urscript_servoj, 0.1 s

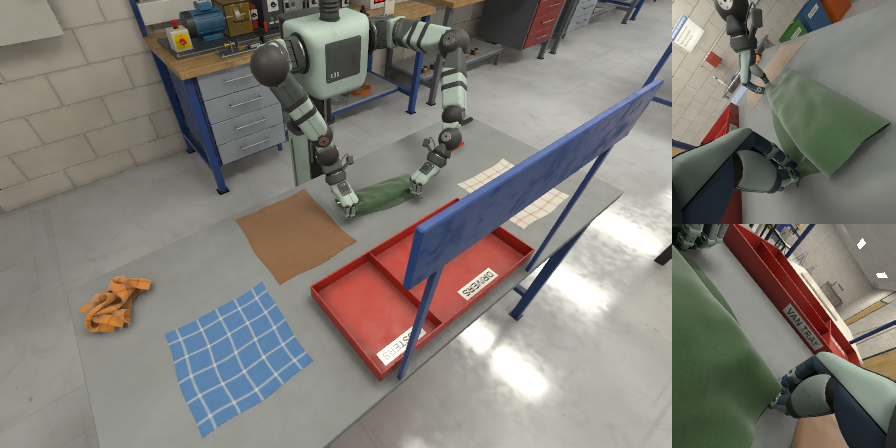R joints 116 31 18 119 16 38 -22, 469 -229 13, 0 1 -100, 100 -1 0, 0, tips 13 32 106, 18 43 106, 3 40 106, -11 39 103. L joints 99 11 35 75 -1 -28 -92, 521 14 13, 0 -1 -100, -2 100 -1, 0, tips 13 -35 105, 16 -45 106, 2 -39 106, -10 -39 103. Torso joints 783. Base. Camera 1077 -709 770, -57 40 -72, 59 81 -1
servoj([2.0260, 0.5365, 0.3205, 2.0759, 0.2815, 0.6583, -0.3927]) # right
rq_move(255) # right
set_thumb([0.013, 0.032, 0.106]) # right
set_index([0.018, 0.043, 0.106]) # right
set_middle([0.003, 0.040, 0.106]) # right
set_ring([-0.011, 0.039, 0.103]) # right
servoj([1.7352, 0.1913, 0.6195, 1.3158, -0.0182, -0.4857, -1.6095]) # left
rq_move(255) # left
set_thumb([0.013, -0.035, 0.105]) # left
set_index([0.016, -0.045, 0.106]) # left
set_middle([0.002, -0.039, 0.106]) # left
set_ring([-0.010, -0.039, 0.103]) # left
set_torso([0.783])
set_base([0.000, 0.000, 0.0000])

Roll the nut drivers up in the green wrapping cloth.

servoj([2.0184, 0.5350, 0.3194, 2.0703, 0.2795, 0.6572, -0.3956]) # right
set_thumb([0.014, 0.046, 0.100]) # right
set_index([0.017, 0.034, 0.102]) # right
set_middle([0.003, 0.036, 0.104]) # right
set_ring([-0.011, 0.038, 0.103]) # right
servoj([1.7276, 0.1886, 0.6179, 1.3086, -0.0172, -0.4888, -1.6098]) # left
rq_move(253) # left
set_thumb([0.016, -0.064, 0.090]) # left
set_index([0.017, -0.028, 0.098]) # left
set_middle([0.005, -0.030, 0.101]) # left
